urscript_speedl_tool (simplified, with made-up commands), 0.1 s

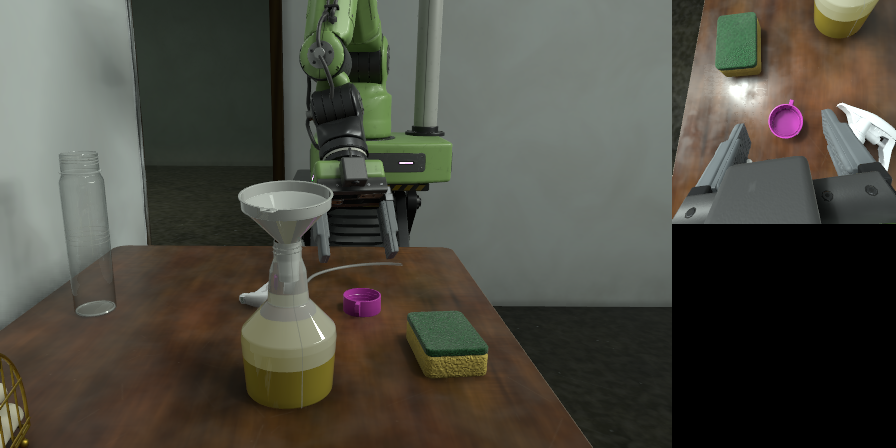R 29 208 677, 13 78 -61, -98 0 -21, 80. Camera 285, 0 25 97, 100 -1 0

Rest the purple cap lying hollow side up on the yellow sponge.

speedl(in_tool([-0.014, -0.004, 0.053, 0.01, -0.05, 0.01]), a=5)
rq_move(39)
